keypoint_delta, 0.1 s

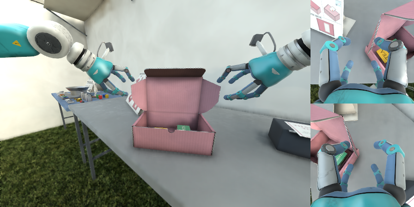R 247 36 341, -34 56 75, 78 62 -12, 69, tips 0 -42 123, 41 0 124, 0 41 123, -41 0 123. L -121 35 404, 57 57 59, 77 -62 -15, 70, tips 0 42 123, 41 0 124, 0 -41 124, -41 0 124. Base. Head 10 14. Camera 226, 0 25 97, 100 0 0

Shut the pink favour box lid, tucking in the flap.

R515502516512477522512505502t500495500i506500500m500506500r493500500 L493503515492476530486503508t500504499i506500500m500494500r494500500
